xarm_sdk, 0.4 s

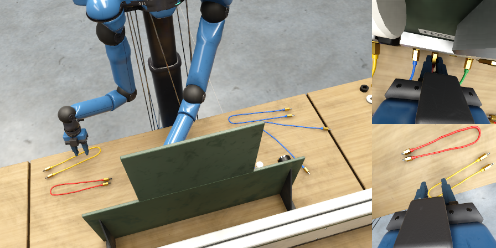R 298 -491 133, 25 -4 -97, -17 -98 0, 38. L 625 -124 67, 43 0 -90, 1 -100 0, 15. Base. Camera 1206 -141 1473, -56 10 -82, 25 97 -6
right.set_servo_cartesian([297.9, -490.6, 132.9, -179.8, -14.9, -10.1])
right.set_gripper_position(340)
left.set_servo_cartesian([624.7, -124.5, 66.8, -179.9, -25.2, 0.4])
left.set_gripper_position(140)
base.move(0.0, 0.0, 0.0)

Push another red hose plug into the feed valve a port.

right.set_servo_cartesian([297.6, -490.8, 132.8, -179.8, -14.9, -10.1])
left.set_servo_cartesian([626.9, -124.6, 66.5, -180.0, -25.3, 0.4])
left.set_gripper_position(239)
base.move(-0.2, 0.0, 0.0)
